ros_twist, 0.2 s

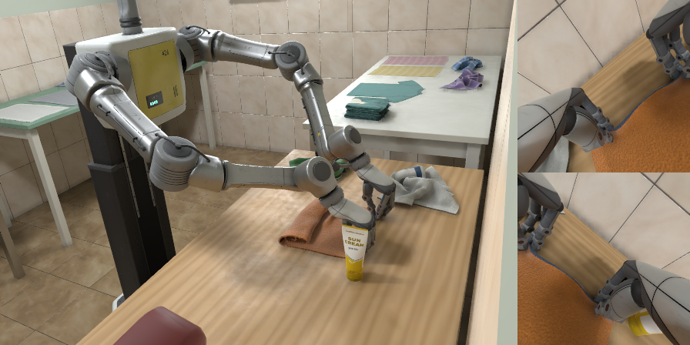R 801 -124 18, -1 0 -100, 100 7 -1, 0, tips 17 40 135, 25 55 136, 7 56 138, -11 51 132. L 806 59 18, -2 0 -100, -99 10 2, 0, tips 17 -39 135, 26 -55 136, 7 -54 136, -12 -52 132. Base. Camera 1066 -1055 686, -46 79 -42, 88 46 -9

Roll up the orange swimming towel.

right_twist: {linear: {x: 0.000, y: -0.001, z: 0.002}, angular: {x: 0.00, y: 0.00, z: 0.00}}
right_gripper: {position: 0.000}
right_thumb: {thumb_x: 0.000, thumb_y: 0.000, thumb_z: 0.000}
right_index: {index_x: 0.000, index_y: 0.000, index_z: 0.000}
right_middle: {middle_x: 0.000, middle_y: 0.000, middle_z: 0.000}
right_ring: {ring_x: 0.000, ring_y: 0.000, ring_z: 0.000}
left_twist: {linear: {x: 0.000, y: 0.000, z: 0.000}, angular: {x: 0.00, y: 0.00, z: 0.00}}
left_gripper: {position: 0.000}
left_thumb: {thumb_x: -0.003, thumb_y: -0.007, thumb_z: -0.002}
left_index: {index_x: 0.000, index_y: 0.000, index_z: 0.000}
left_middle: {middle_x: 0.000, middle_y: 0.000, middle_z: 0.000}
left_ring: {ring_x: 0.000, ring_y: 0.000, ring_z: 0.000}
cmd_vel: {linear: {x: 0.000, y: 0.000}, angular: {z: 0.00}}
